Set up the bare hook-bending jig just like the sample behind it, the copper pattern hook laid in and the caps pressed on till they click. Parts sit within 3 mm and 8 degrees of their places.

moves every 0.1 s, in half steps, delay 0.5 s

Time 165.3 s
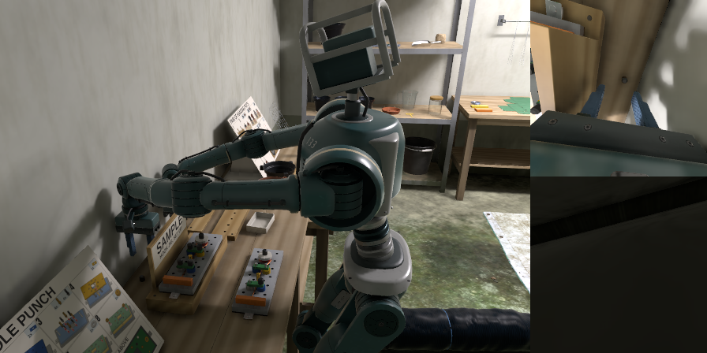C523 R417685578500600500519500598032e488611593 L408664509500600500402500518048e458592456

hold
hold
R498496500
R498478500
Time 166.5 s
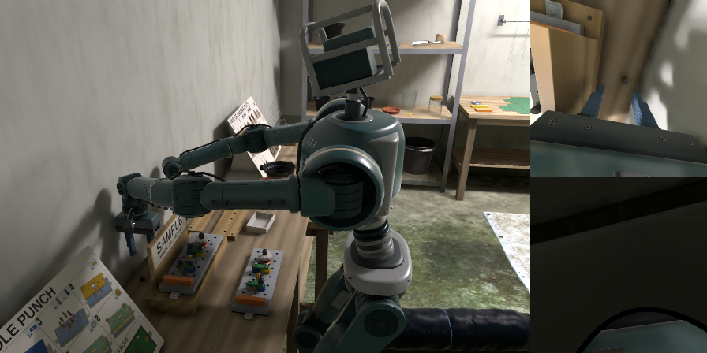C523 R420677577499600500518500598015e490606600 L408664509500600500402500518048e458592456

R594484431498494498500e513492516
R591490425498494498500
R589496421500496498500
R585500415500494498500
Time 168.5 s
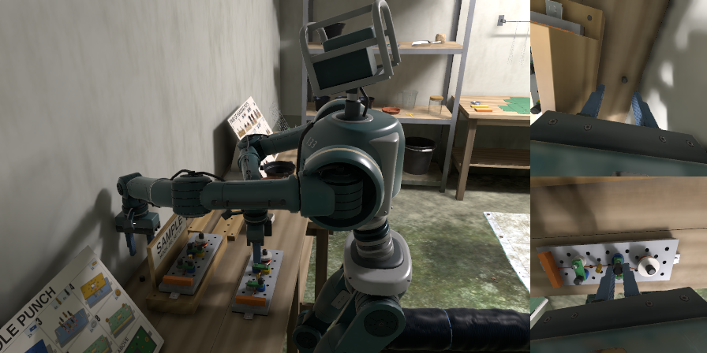C523 R489671510500600500501500600015e486613586 L408664509500600500402500518048e458592456

R500506500 L498500500
R500512500 L498502500
R500516500 L498508502
R500516500 L500512502
R500516500 L500516500
R500514500 L500522500
R500512500 L500534500
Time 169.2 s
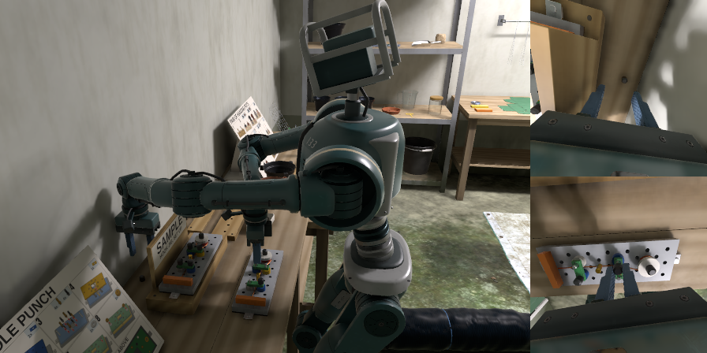C523 R489672510500600500501500600015e486614586 L407664509500600500402500518048e458592456

R500516502 L500544500
L500552498
L500550500
R500508502 L500540502
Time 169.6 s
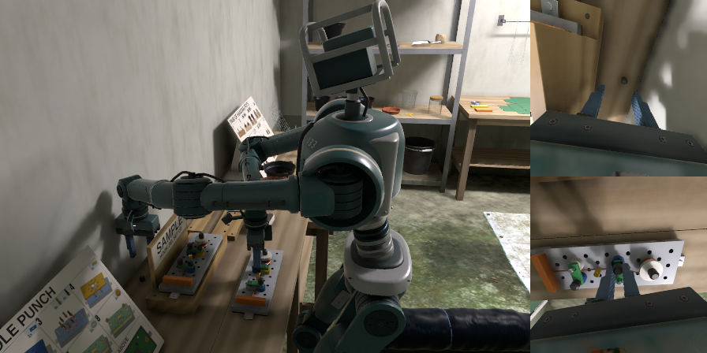C523 R489675510500600500501500600015e487615586 L407667509500600500402500518048e458594457

R500502502 L500526500
L498512498
L498504500
hold
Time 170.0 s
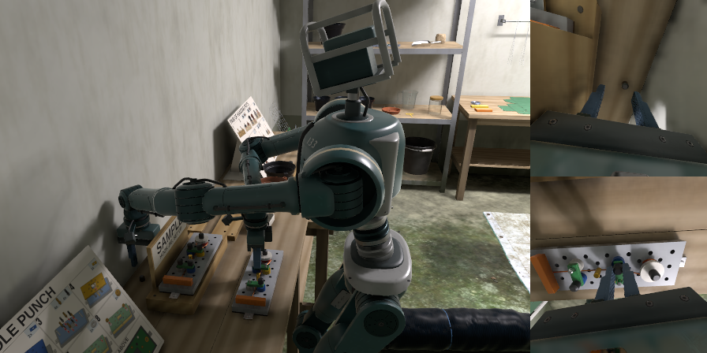C523 R489676510499600500501500600015e487616586 L407677509500600500402500518048e459600460

hold
L500500500
hold
hold
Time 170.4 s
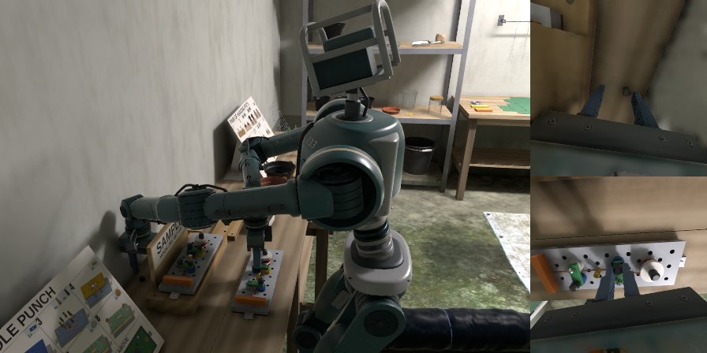C523 R489676510500600500501500600015e487616586 L407681509500600500402500518048e459602460

R500502502500500500517 L500500500500500500507
hold
hold
hold
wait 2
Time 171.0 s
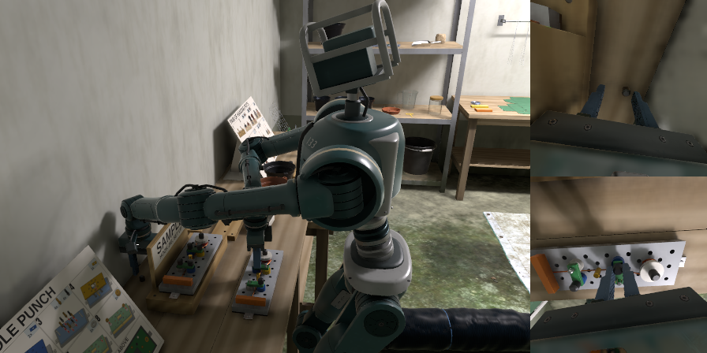C523 R489676510500600500501500600022e487616586 L407681509500600500402500518054e459602460

R500486498 L500508502
R500464498e490474500 L500522504
R494456506e492470508 L500530504
R483464519 L500524502
R466478545500500502500 L500514500
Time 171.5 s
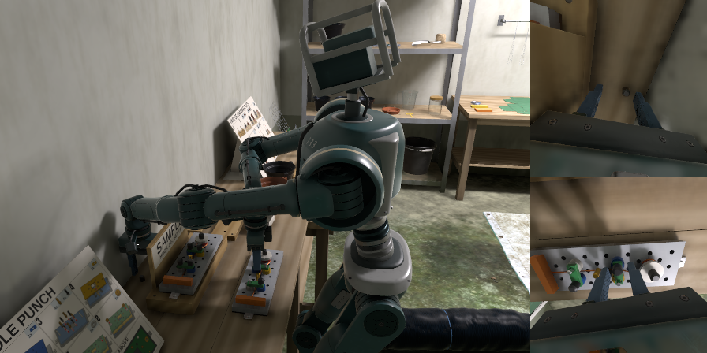C523 R489676511500600500501500600032e487616586 L407681509500600500402500518055e459602460

R446486572500500506500 L500506500
R429492594500500506500
R421496601502500506500
R421502601502500506500
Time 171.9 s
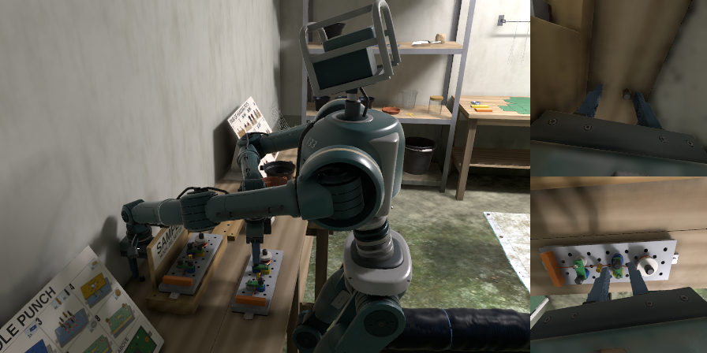C523 R487668512500600500501500600032e486611588 L407686509500600500402500518055e460605463

R421504603500500508500
R421506603500500508500e540478555
R421508603502500508500
R421510603502500506500
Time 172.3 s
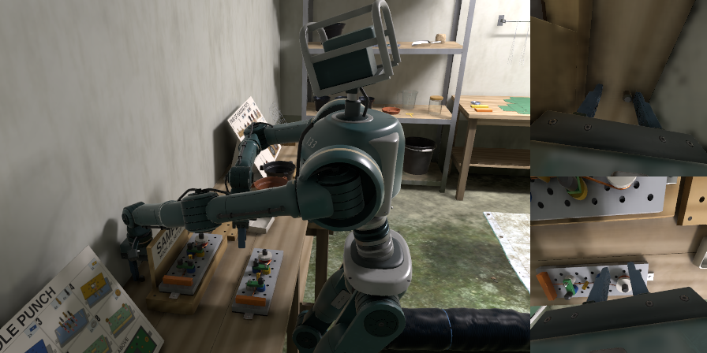C523 R473666530496600500501500600032e492606604 L407686509500600500402500518055e461606463

R421512603500500506500
R422518603500500508500
R422524603502500508500
R421526601502500508500
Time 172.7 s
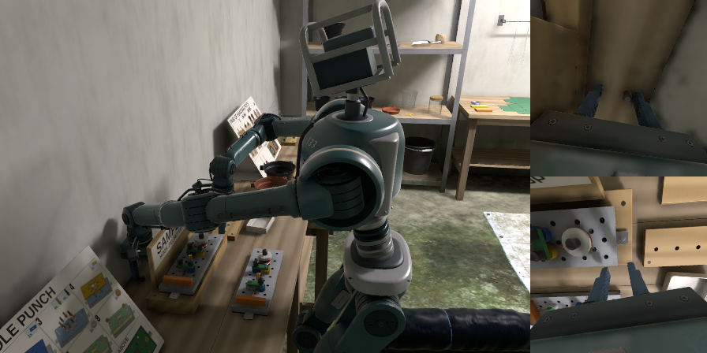C523 R456667552490600500501500600032e501602615 L407686509500600500402500518055e461606463

R421526601500500508500
R429526594500500508500e486504488
R439526578502500506500e483508481
R454522556502500506500e483512481
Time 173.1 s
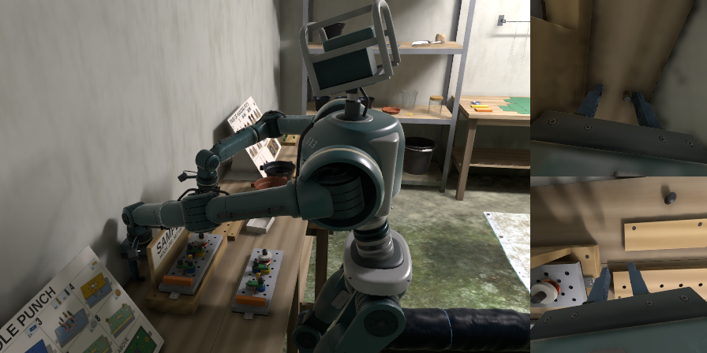C523 R436671577485599500501500600032e505603619 L407686509500600500402500518055e461606463

R471518535
R483510515
R494504504
hold
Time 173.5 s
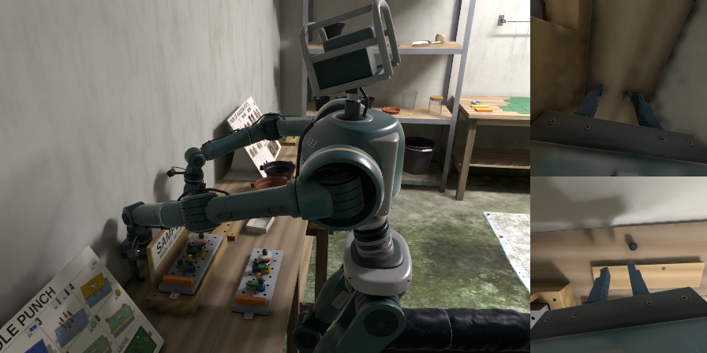C523 R423676594481598500501500600032e503605617 L407686509500600500402500518055e461606463

R500500500
hold
hold
hold
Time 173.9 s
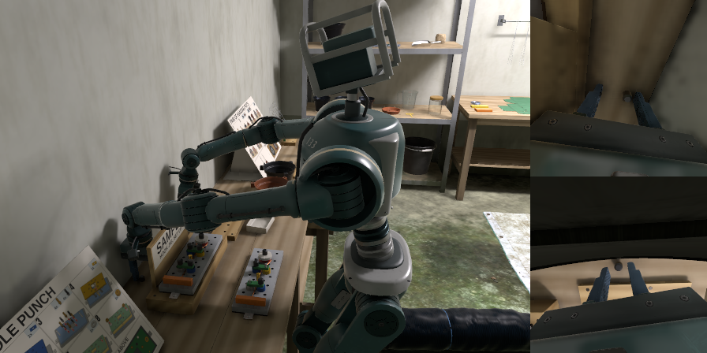C523 R418679599480598500501500600032e501606615 L407686509500600500402500518055e461606463

L500500500502500500460
L500500500502500500460
L500500500500500500460
L500500500500500500460
L500500500500500500464
hold
